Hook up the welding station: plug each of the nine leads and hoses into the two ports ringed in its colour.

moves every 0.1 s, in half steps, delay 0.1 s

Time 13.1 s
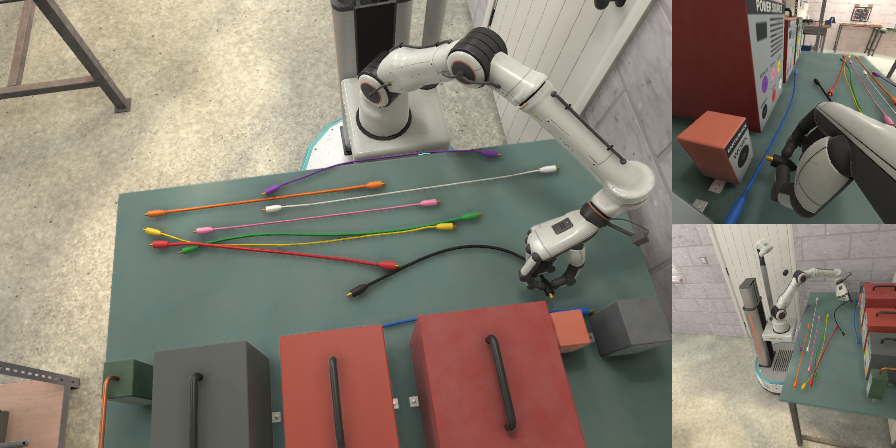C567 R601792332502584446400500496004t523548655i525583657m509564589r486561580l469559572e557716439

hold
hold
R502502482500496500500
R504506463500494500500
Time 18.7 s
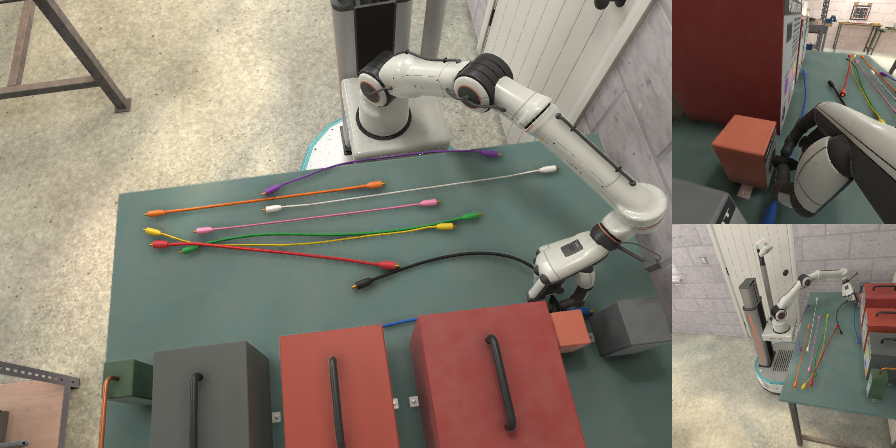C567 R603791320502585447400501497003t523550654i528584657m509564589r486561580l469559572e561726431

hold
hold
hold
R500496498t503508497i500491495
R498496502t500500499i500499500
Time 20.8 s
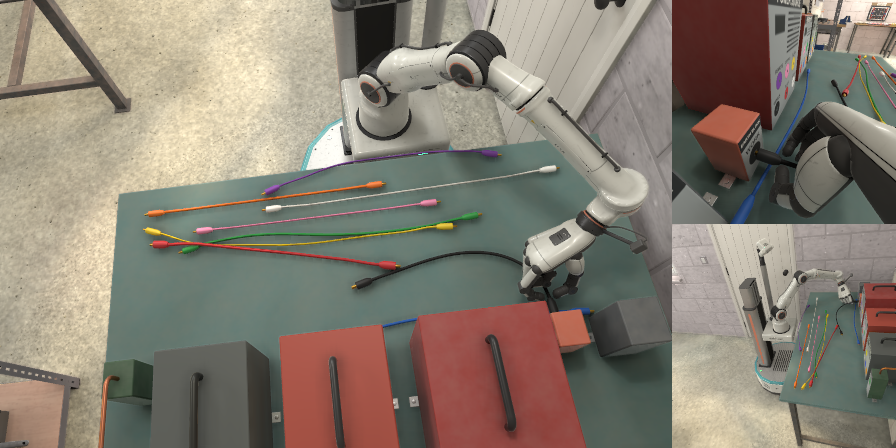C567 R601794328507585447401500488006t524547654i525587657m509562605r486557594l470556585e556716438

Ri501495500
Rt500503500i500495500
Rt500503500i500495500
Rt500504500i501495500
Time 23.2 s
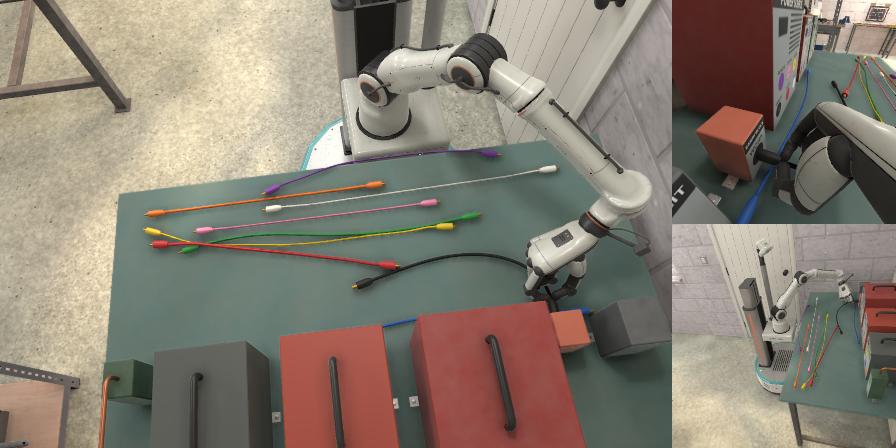C567 R602793327506585448401500488000t524553655i526578658m510564589r486560580l469559573e557717437

hold
hold
R499494488
R498494496
R494496503
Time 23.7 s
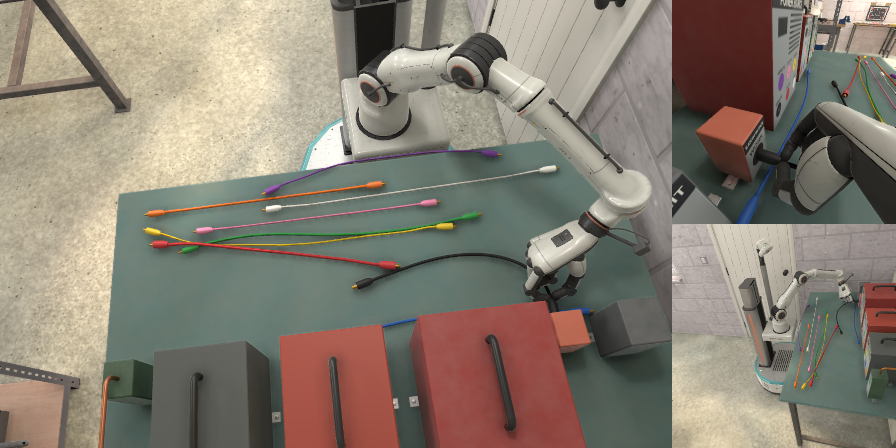C567 R602793327507585447401500488000t524553655i526578658m510564589r486560580l469559573e556717437

R495496507
R495496507
hold
hold
Rt502516492i503484490m499499501
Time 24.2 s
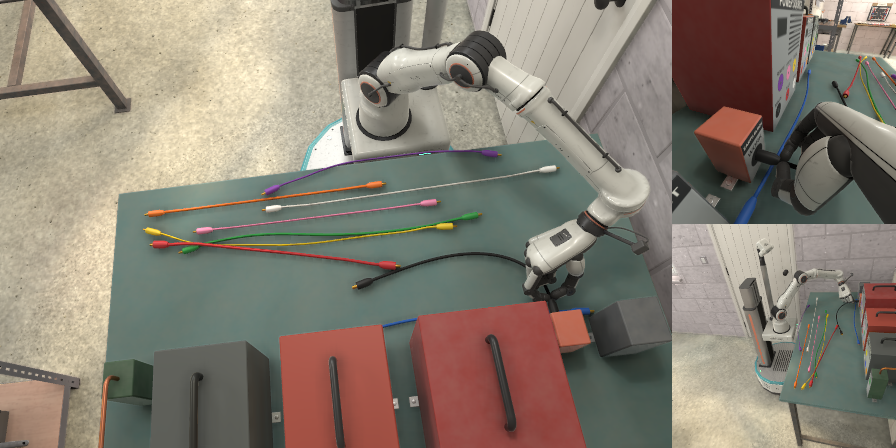C567 R601793327507585447401500488000t524553655i526577658m510564589r486560580l469559573e556716438

R496494504t501507496i501494494m500497505r500498503l501498505
Rt500496499i497506497m499498514r500498509l502496507
Rt499492500i494510498m500501511r500498512l501498506
Rt500491501i497510499m500501509l500499503
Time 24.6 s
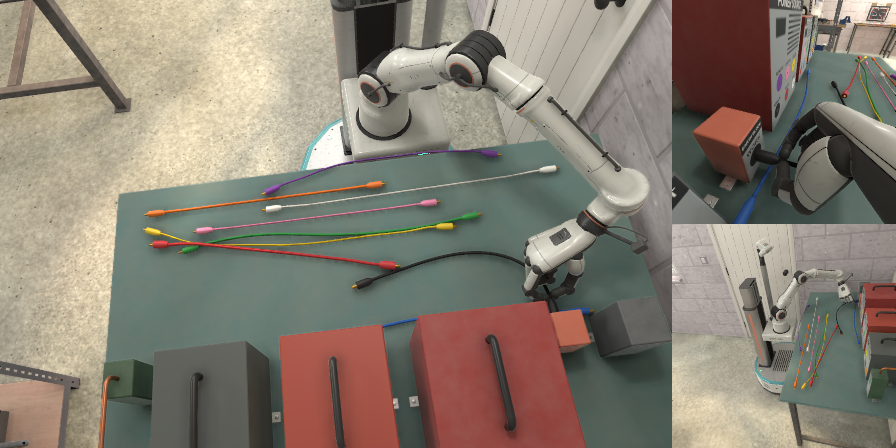C567 R601793327507585447401500488000t524553654i527580657m509561596r486558584l470557577e556716438

Rt500495501i499505501m500500503r500499504l500500502
R498496504t500499500m500500502r500500502l500500502
R495480511500502500500t500496500i500504500m500499502l500500502
R490462519500506500500t500494500i499506500l500500503
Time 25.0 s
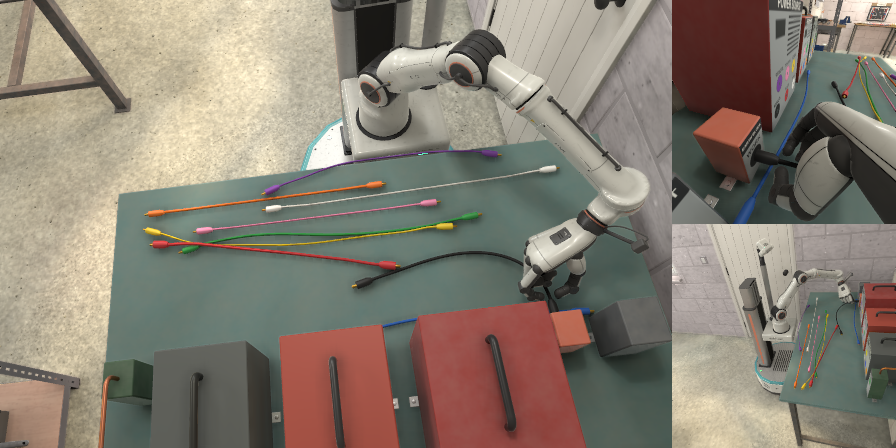C567 R601792328507585447401500488010t524545655i525588657m509562604r486557593l469556581e555716438

R464454524502514500500
R434458525502522500500l501500502
R409470519502530500500
R397482518504536500500
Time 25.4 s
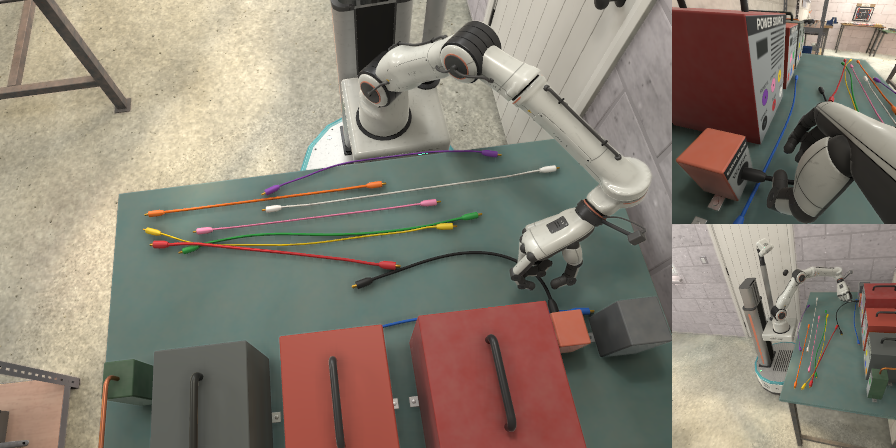C567 R591783333501585447400501500018t524539655i524594657m509561606r486557594l470556584e550710441

R395494515504538500500
R397496514504540502500
R399498514506540501500
R397498514504538500500
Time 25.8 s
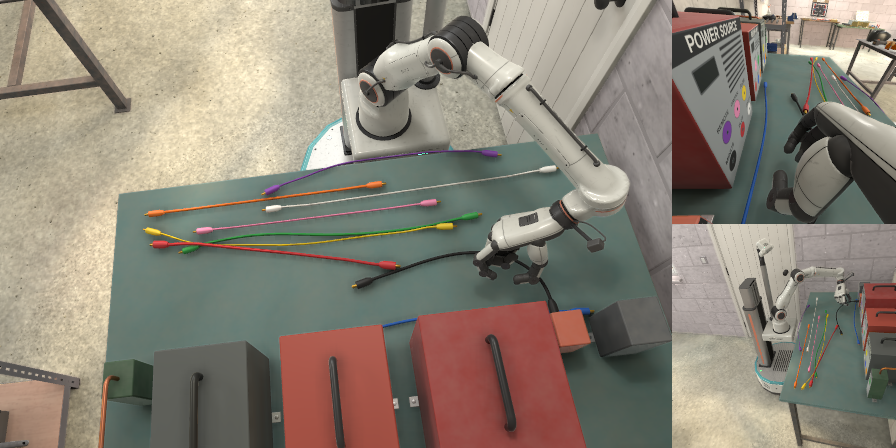C567 R569782336487586451404501527018t524539655i524594657m509561606r486557594l470556585e544708439

R397500514504538500500
R399500514504538500500
R399498512504540500500
R399498512504540500500
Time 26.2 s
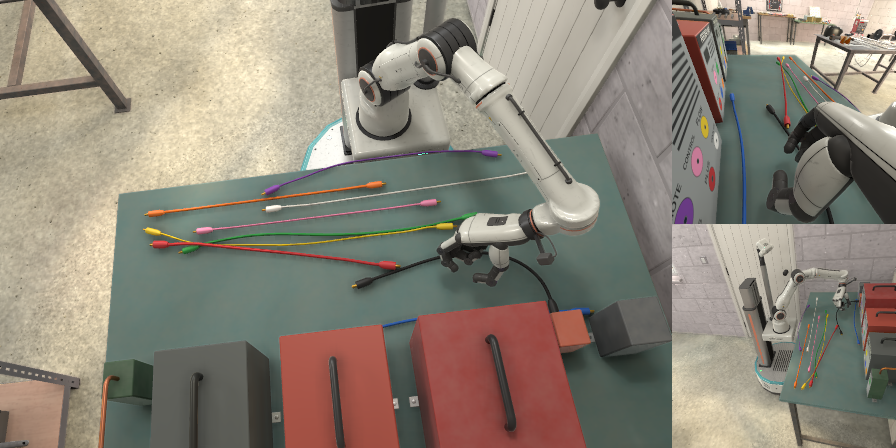C567 R549782339478588457413502549018t524539655i524594657m509561606r486557594l470556585e538707438

R397500512504538500500
R395500515504538498500
R395498515504538498500
R397498514504536500500
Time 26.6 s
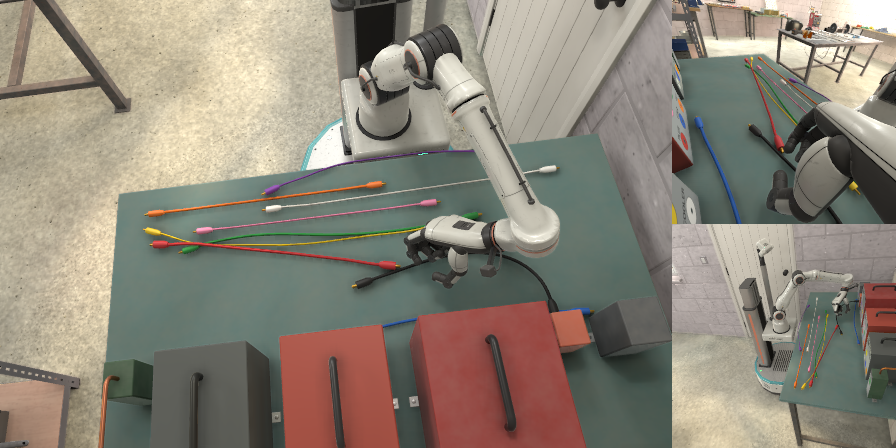C567 R527782342469589467430502572018t524539655i524594657m509561606r486557594l470556585e531706434

R411508511502530500500
R431518509502524500500
R460526506502516500500
R482528504500508500500
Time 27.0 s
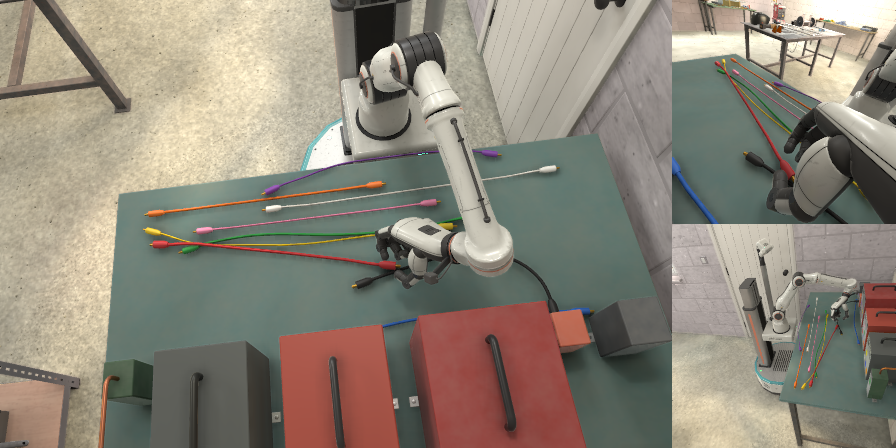C567 R507785345464590477449501586018t524539655i524594657m509561606r486557594l470556585e524707430

R496518504
R500506502
hold
hold
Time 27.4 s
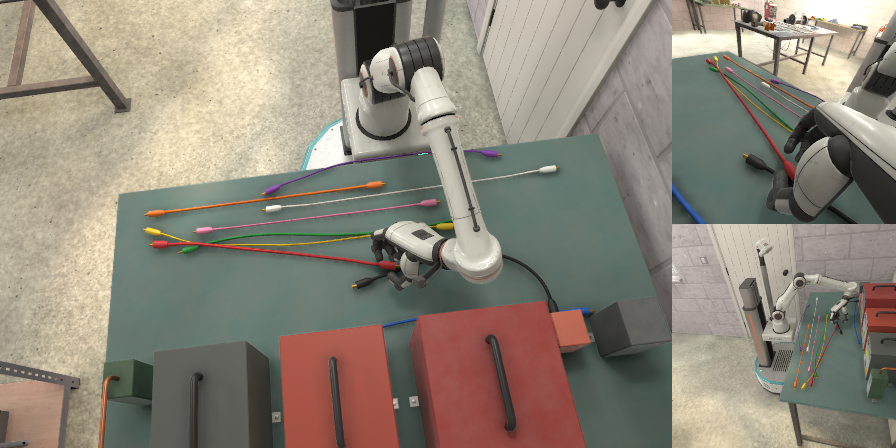C567 R506788345463590478451502587018t524539655i524594657m509561606r486557594l470556585e524708429

R484506500
R466516497
R451526493500498500500
R445530491
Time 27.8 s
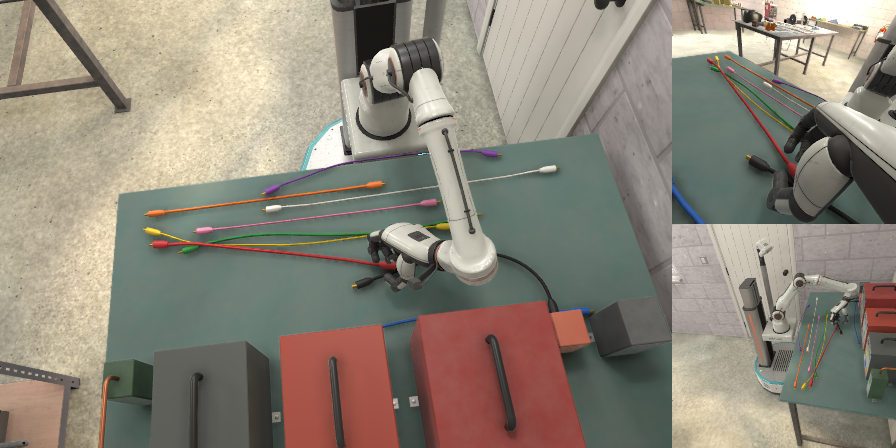C567 R503790345463590478451501587018t524539655i524594657m509561606r486557594l470556585e523708429

R451536495
R464538498500498500500t500505500i500497500
R480534500t500507500i501494500
R492524501
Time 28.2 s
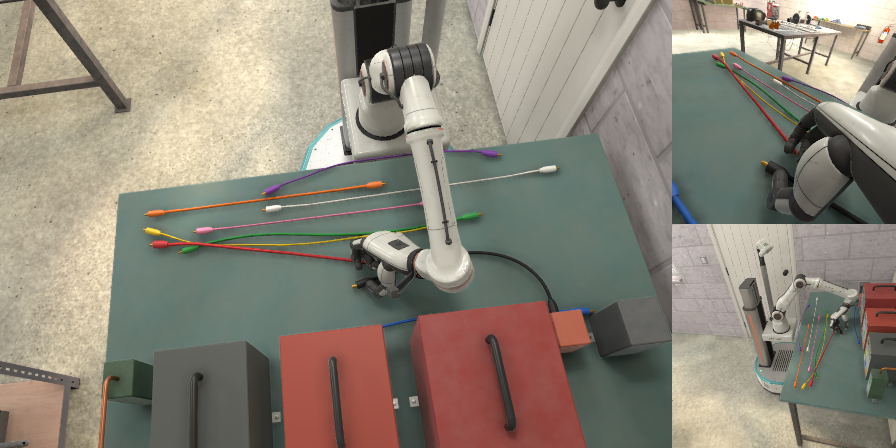C567 R493798343464590478450501587017t524540655i524594657m509561606r486557594l470556585e519709427

R498512502t500498500i501494500
R500504502i500499499
Rt500501499i500496498m500500498r500500499l500500499
Rt501507497i501493497m500499495r500500496l500500496
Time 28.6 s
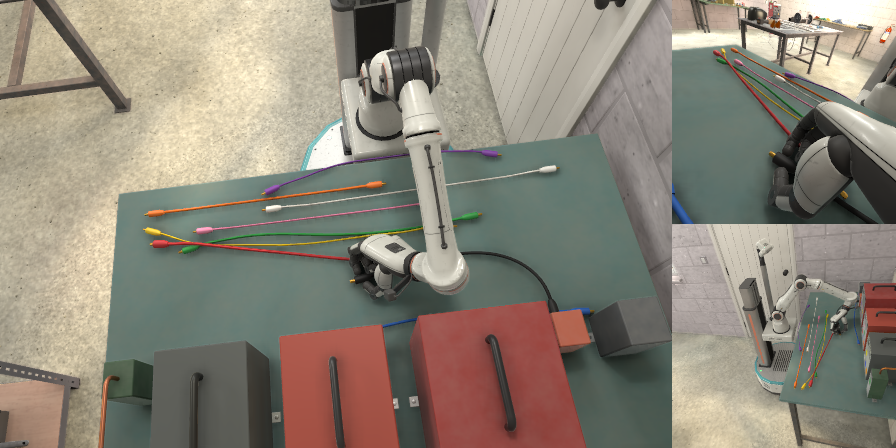C567 R492802343463590478450501586011t524542655i525587657m509561606r486557594l470556585e519710426

Rt500503500i500499501m500501500r499500500l500500501
Ri500501501r500500502l500500502
Rt500504499i500497499m500501501r500501500l501500500
Rt500509497i501492496m500500495r500500496l501501496
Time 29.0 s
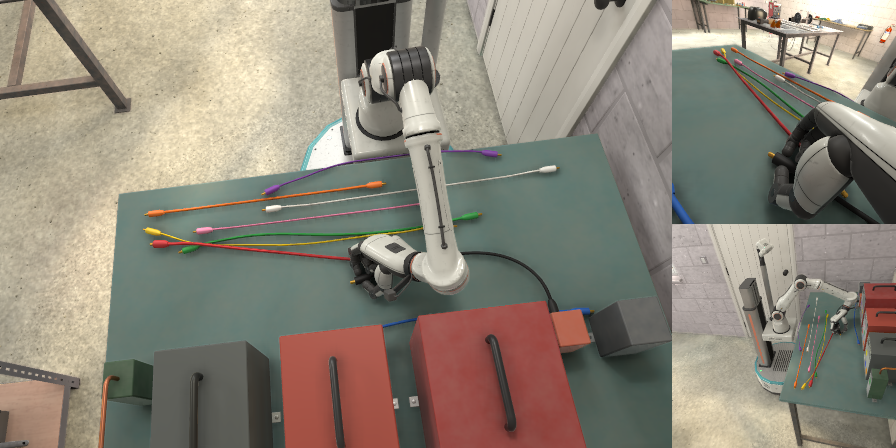C567 R492802343463590478450501586007t525545654i525586656m509562604r486557593l469556584e519710426

Rt501511496i502490495r500500496
Rm500500495r500500496l501501496
Rt502511496i502489495m500500496r500500496l501501497
Rt502510496m500500496r500501496l501501497
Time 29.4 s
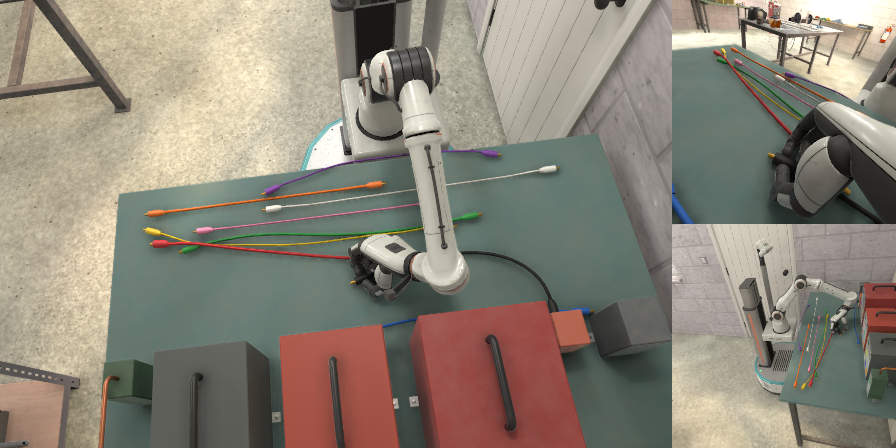C567 R492802343463590478450501586004t524548654i526584656m509562599r486557589l470557580e519710426

Rm500500496r500501496l500501497
Rt502510496m500500496r500501496l500501497
R500494502i502489495m500500496r499501496l500501497
R500478502500498500500m500501496r499501496l500501497
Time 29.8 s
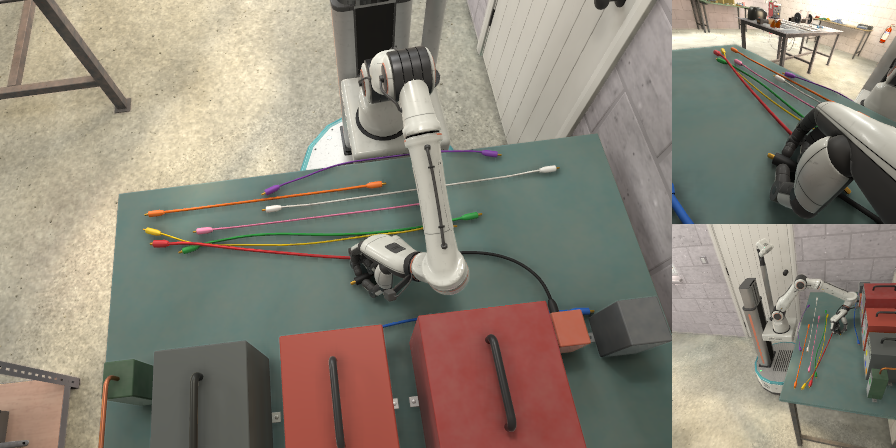C567 R492802343463590478450501586003t524548654i526583656m509562594r486558584l470558576e519710426

R502458500500494500500
R510436499498490502500m500502498r500502498
R522420498498484502500
R538414498498476502500
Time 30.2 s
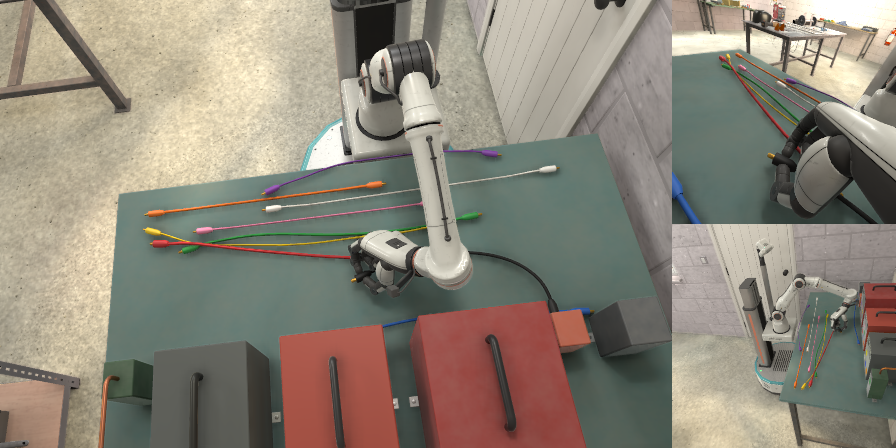C567 R493794342464590476446501584004t524548654i526583656m509564589r486559580l469559573e519707429

R550422497498470504500
R562446496498468504500
R570472493498466502500
R574492493496466502500
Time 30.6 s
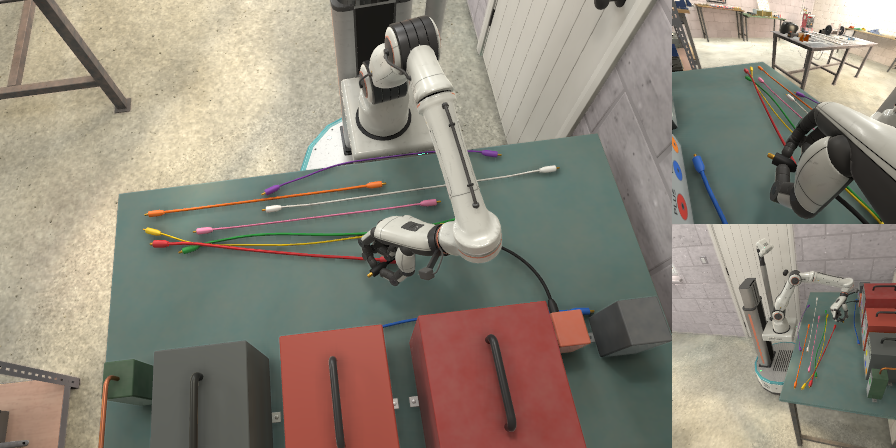C567 R504778341468589467429501571004t524548654i526583656m509564589r486560580l469559573e522702439

R578502494496466502500
R578510494496466502500
R580516494496464500500
R582522494496464500500
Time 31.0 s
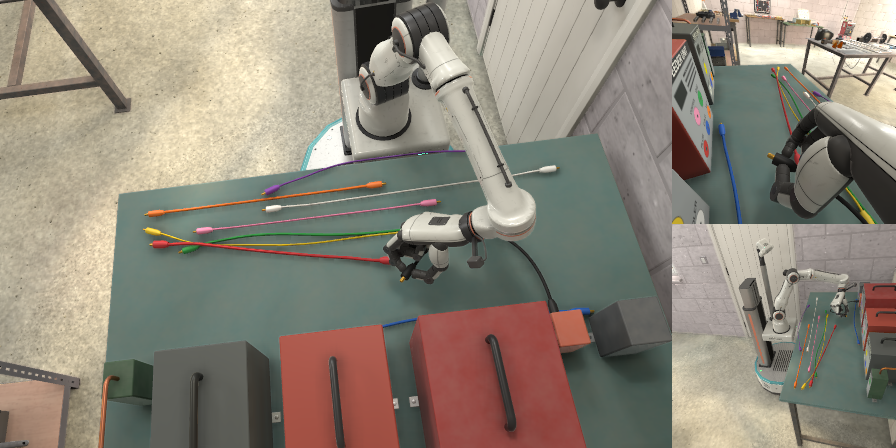C567 R521778339476588458414500550004t524548654i526583656m509564589r486560580l469559573e526700444

R582524494496466500500
R580522494498466498500
R582520494498464498500
R584520492496464498500
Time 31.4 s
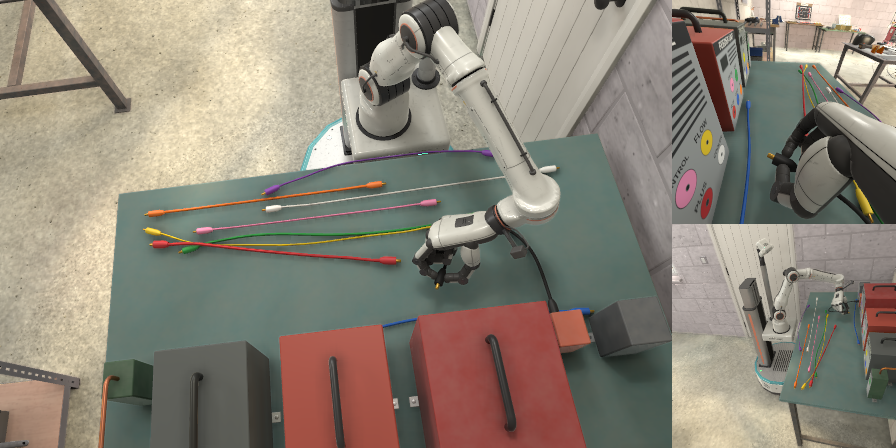C567 R542784336488586451403499523004t524548654i526583656m509564589r486560580l469559573e531700447

R584520492496466498500
R583514490496466498500
R581512486496468498500
R560518474498476496500
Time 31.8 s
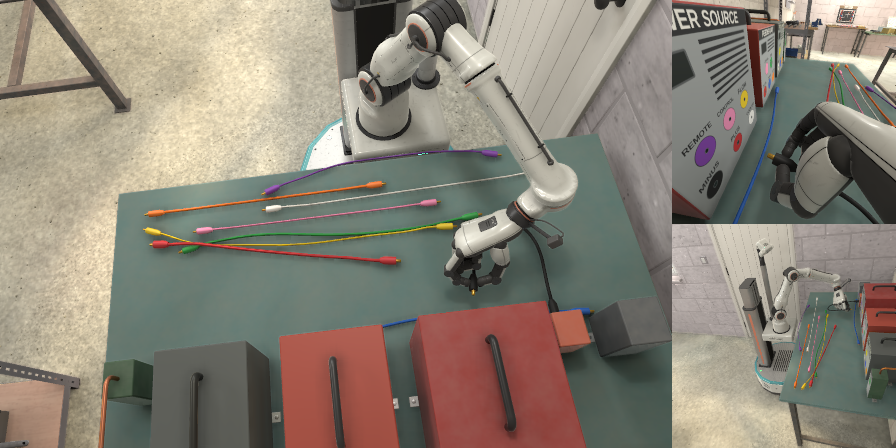C567 R560787334499585447400499500004t524548654i526583656m509564589r486560580l469559573e534700448

R535524464500484496500
R513524467500492498500
R502518476498496498500
R497508486
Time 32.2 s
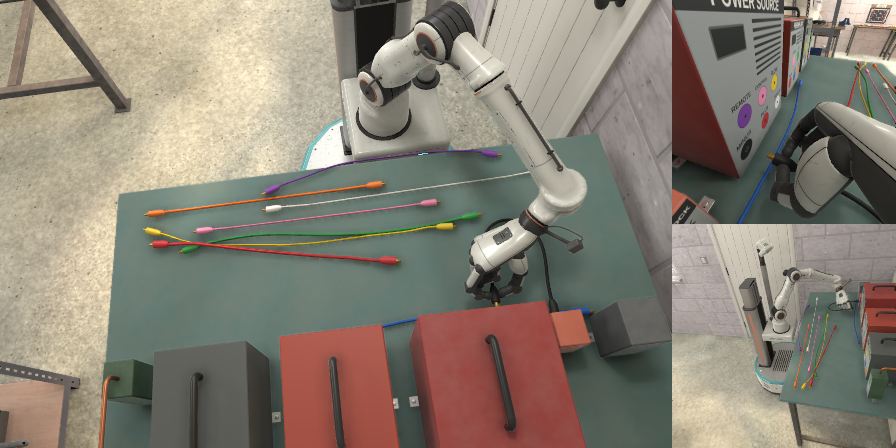C567 R570792327506585447401499488004t524548654i526583656m509564589r486560580l469559573e538703445

hold
hold
hold
R498498484
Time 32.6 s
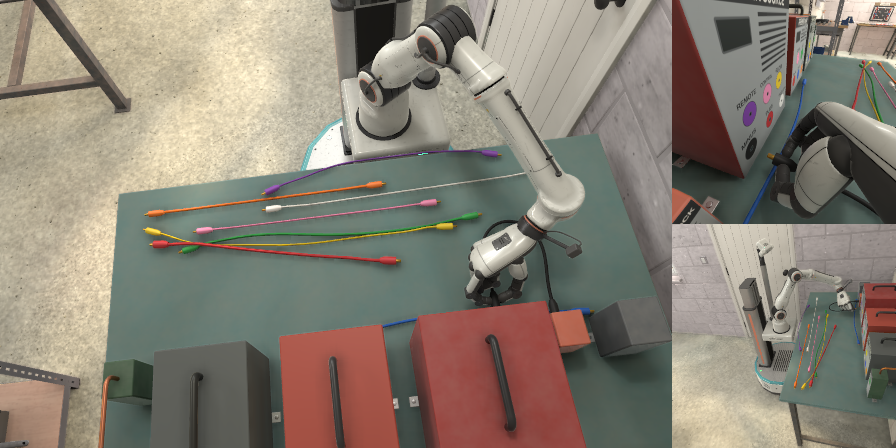C567 R570794325507584446401500487004t524548654i526583656m509564589r486560580l469559573e539704444

R497498468t504510496
R497498466502500498500
R499498474
R500496484
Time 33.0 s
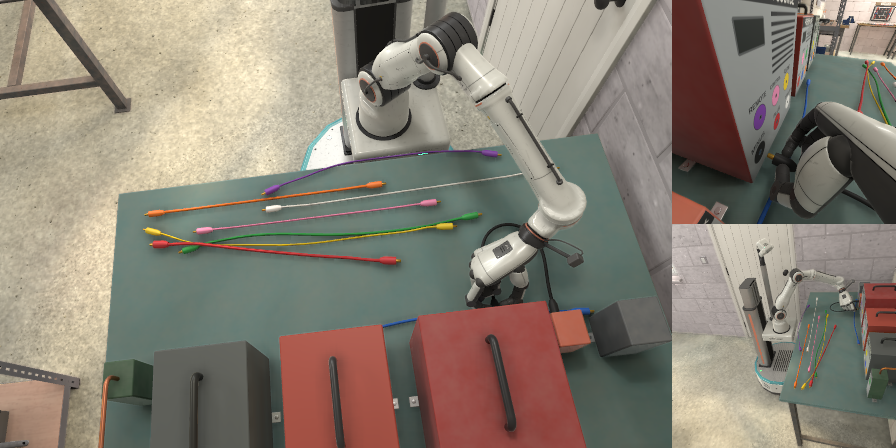C567 R570794320507584447401500487004t524548654i526583656m509564589r486560580l469559573e540706440

R499498492
R497496494
R498498496
R500498496
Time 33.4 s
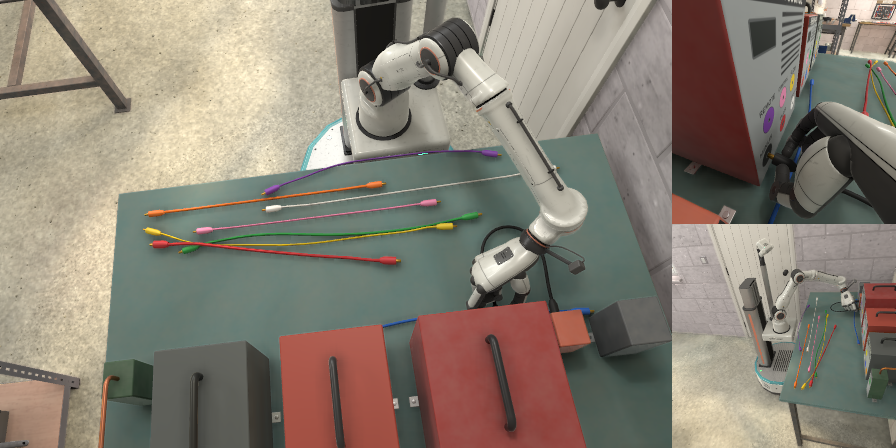C567 R570794317508584447401501487004t524548654i526583656m509564589r486560580l469559573e540707438

R500496496
R498494496
R498492496
R498490496500502500500
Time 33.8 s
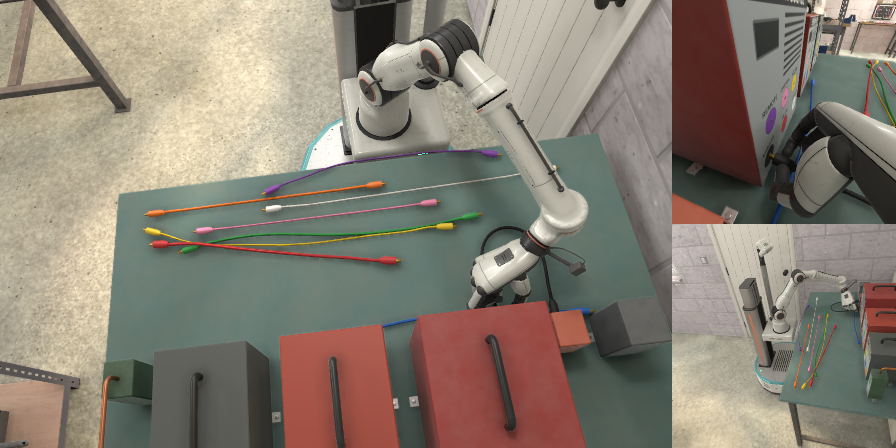C567 R570793316508584447401501487004t524548654i526583656m509564589r486560580l469559573e540707438

R498488496
R498490498498502500500
hold
Rt504511496i502488494
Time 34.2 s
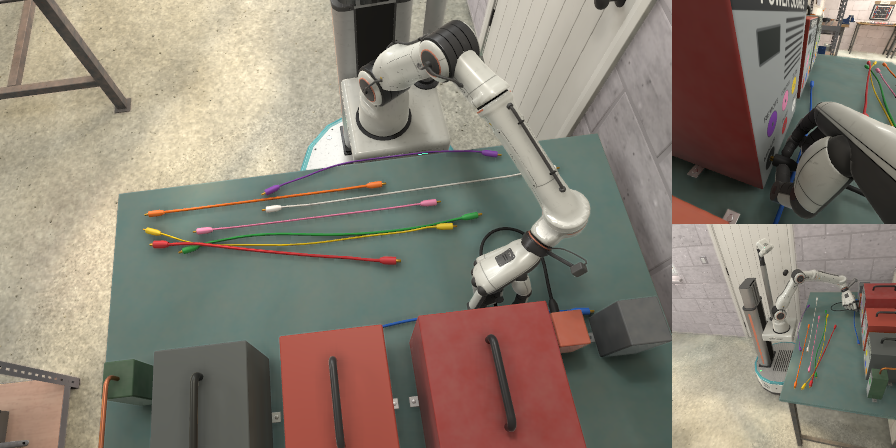C567 R570792316507584447401501488004t524548654i526583656m509564589r486560580l469559573e541708438

hold
Rt504513495i502487493
R497496494t505516494i503484492
R499494490t505516493i503484491
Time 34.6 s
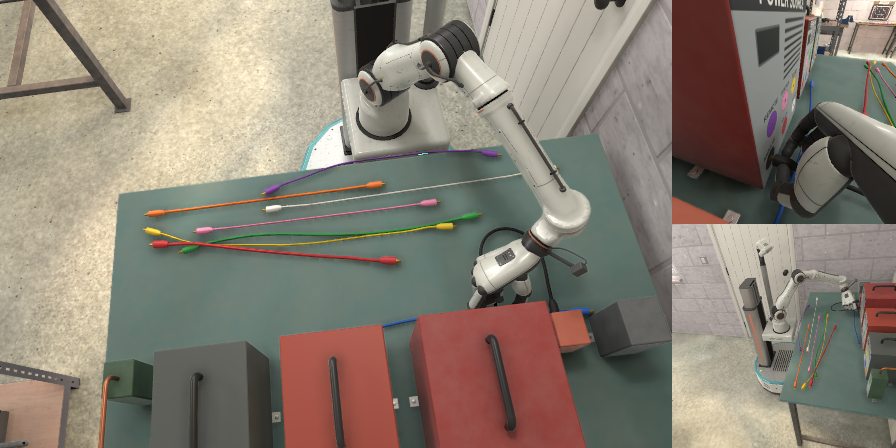C567 R570792315507584446401500488004t523549654i525583656m509564589r486560580l469559573e541708437

R501494488t505517493
R501494486
R502494484
R502494484
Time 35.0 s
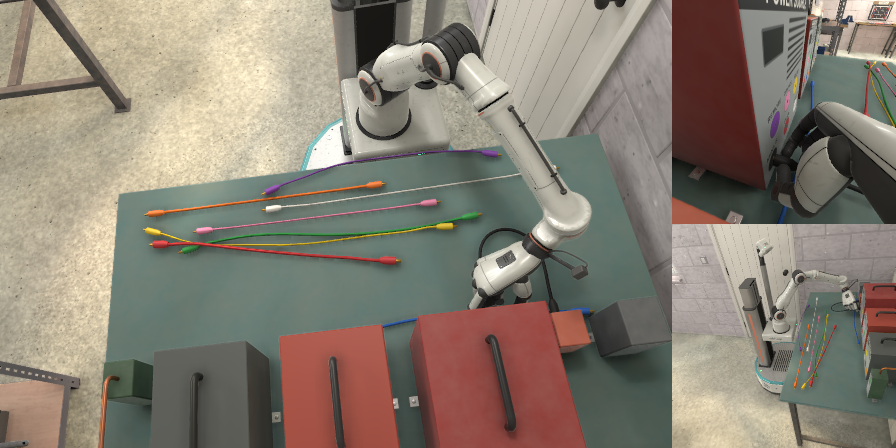C567 R570792314507584447401500488003t523549654i525583657m509564589r486560580l469559573e541709436

hold
Rt504516493
hold
hold
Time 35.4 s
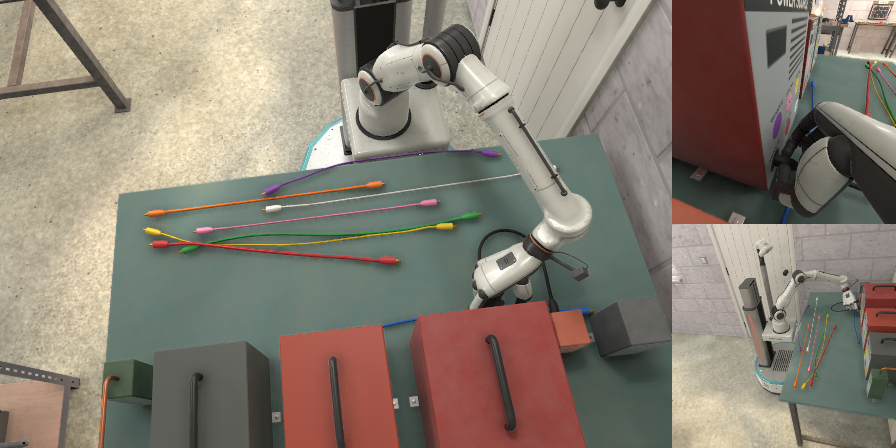C567 R570792314507584446401501489003t522550653i525584657m509564589r486560580l469559573e541709436

R499496494
R500496498
R498496502
R497496506
hold
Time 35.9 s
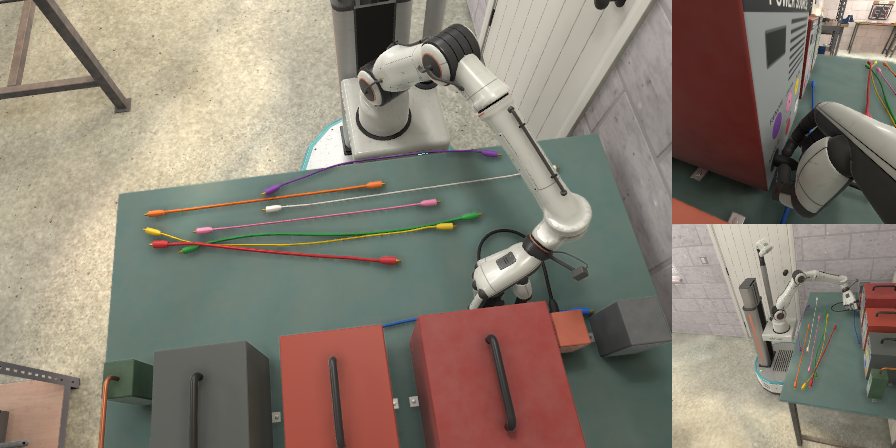C567 R570792314507584446401501488003t522550654i525583657m509564589r486560580l469559573e541709436

hold
Rt503512495i502487494
R498494502t501504498i501495498
Rt500499500i500501500
R498496502500500500500t500499500
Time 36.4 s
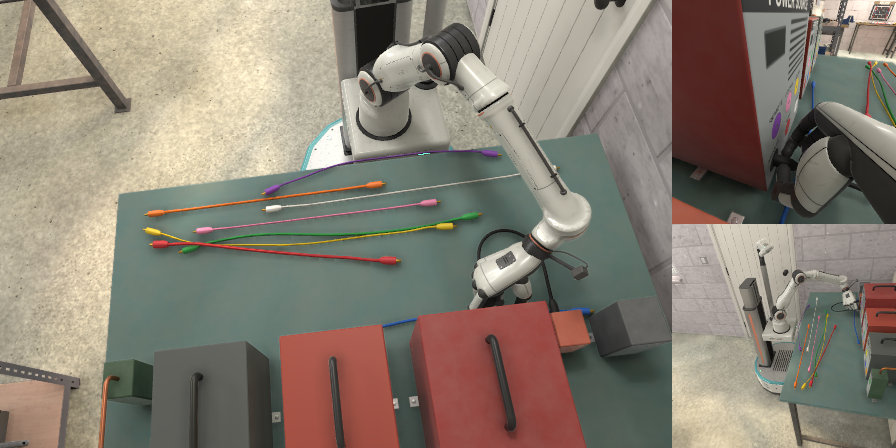C567 R570792314507584446401500488004t522549654i525584657m509564589r486560580l469559573e541708437

Rt500498500i500502500
Rt501498499i500502499
Rt500494500i499506499m500499502r500499502l500499502
Rt501495500i499506499m500499508r500496504l500500504
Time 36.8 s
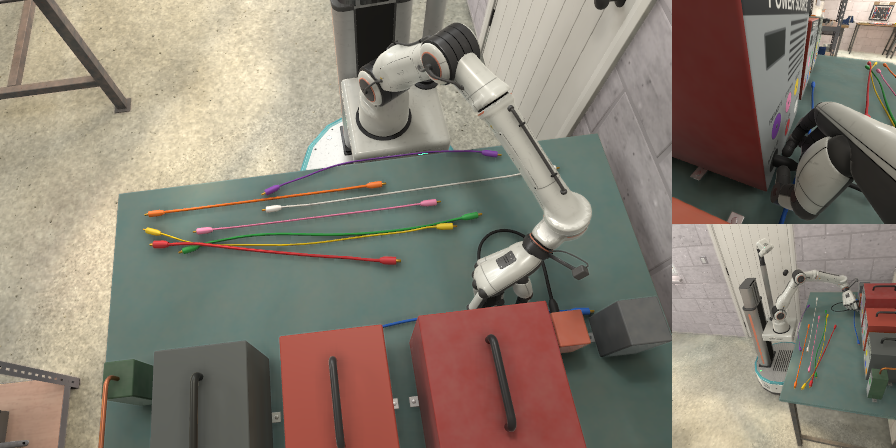C567 R570792314507584447401500488008t523546654i525587657m509564589r486560580l469559573e541708437

Rt501496501m500499508r500498508l500499505
Rm499500509r500499506l500499504
R497490506m499499508r500500504l501496505
R493474515t501500500m500499507r500500503l501497505
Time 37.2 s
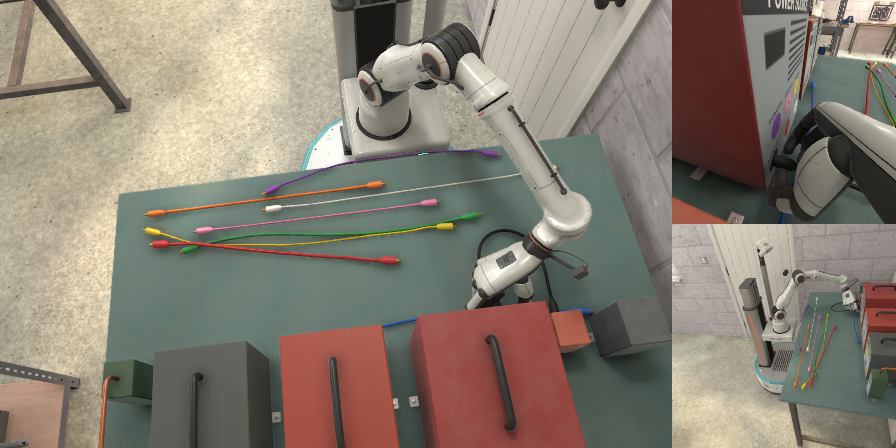C567 R570792314507584447401500488015t523541655i524592656m509563600r486558588l469558578e541708437

R482460518m500500503r500500503l501498504
R453456515m500500502r500500503
R427464509502500500500t500498500i500502500r500500503l501501502
R406476501r500500503
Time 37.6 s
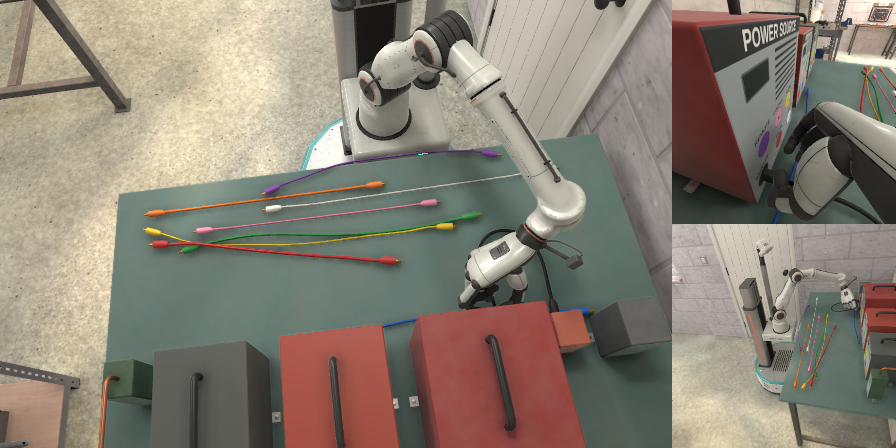C567 R563784317507584446401500488015t524541654i524593656m509562605r486557592l470555583e537704441

R397490496t500498500
R395496496502502500500
R395496496
R395496496
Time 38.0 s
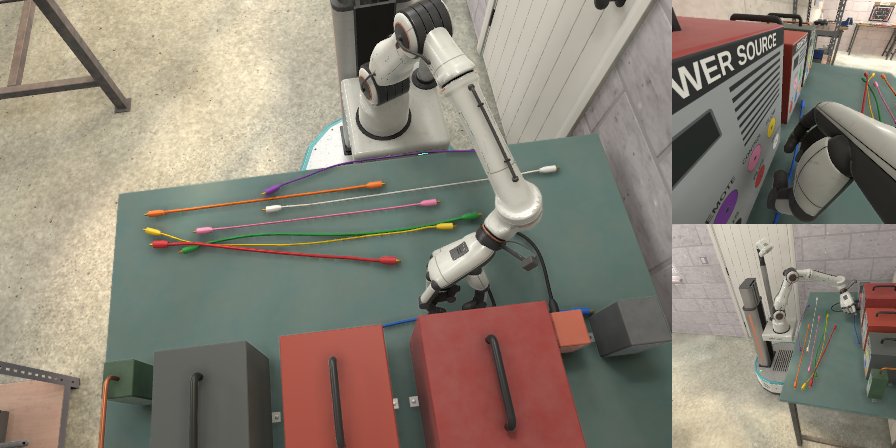C567 R539782316507585448401501488018t524539654i524595656m509562605r486557594l470556584e525698447

R395498496
R395498496502502502500
R397498496
R395498496
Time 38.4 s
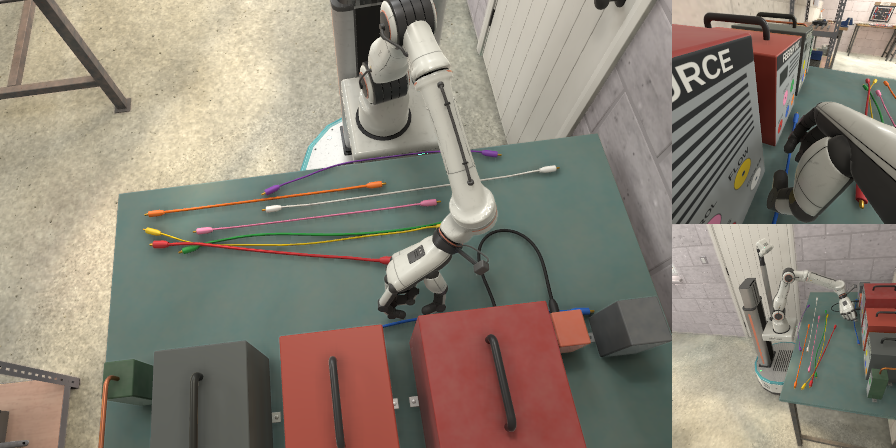C567 R519782315507586449401501488018t524539654i524595656m509562605r486557594l470556584e520696450

R397498496
R399500496
R411506497
R428516499
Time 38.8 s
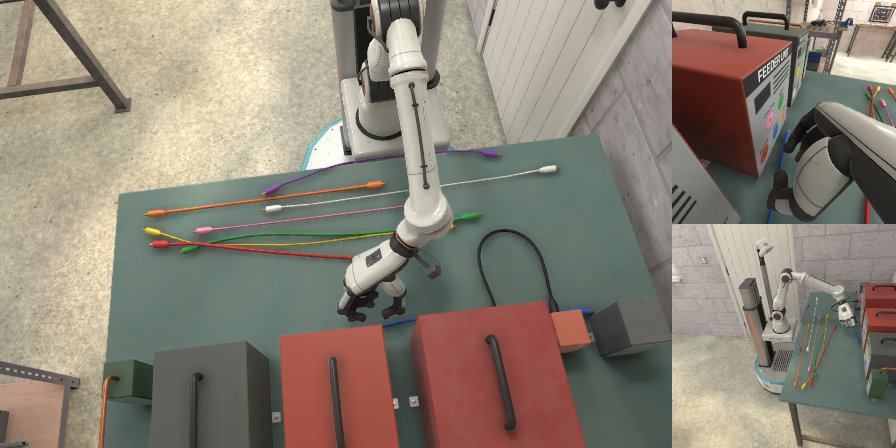C567 R494783314507586449401501488018t524539654i524595656m509562605r486557594l470556584e513695451

R452524501500502502500
R478528500
R494524501
R500514502
